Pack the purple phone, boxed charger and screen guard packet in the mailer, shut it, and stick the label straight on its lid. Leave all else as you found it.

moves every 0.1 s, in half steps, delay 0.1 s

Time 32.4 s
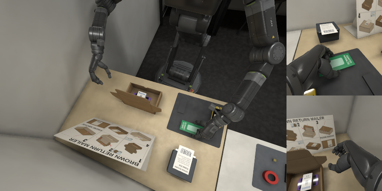C566 R424653344536582455422500438040t515519624i521574626m504575625r488575622l473577609e424625460 L542705283447582521537500593035t515488625i515421625m506456571r490460563l479461557e621644356

Lt501478496i502521496m500500497r500500497
Lm500500497l501499498
L502488502m500500497r499500497l500500498
L502470502t501479497m500500497l500500498
L497454505m500500497r500499497l500500498
L494442509
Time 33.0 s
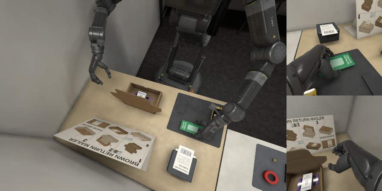C566 R424653344536582455422500438040t515519624i521574626m504575625r488575622l473577609e424625460 L542703283447582521537500593034t515487624i515421625m506456566r490460559l479460553e622643356

L489436514m500499498l500499498
L486430520
L488444518m500499499r499499499
L494470511
hold
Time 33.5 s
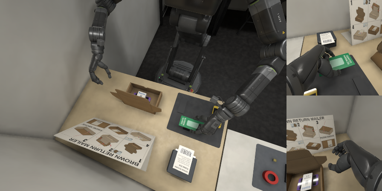C566 R424653344536582455422500438040t515519624i521574626m504575625r488575622l473577609e424625460 L539687286447582521537500593034t515488624i515421625m506455563r490458556l478459551e628637355

hold
hold
L480492537
L460486576
L450482596
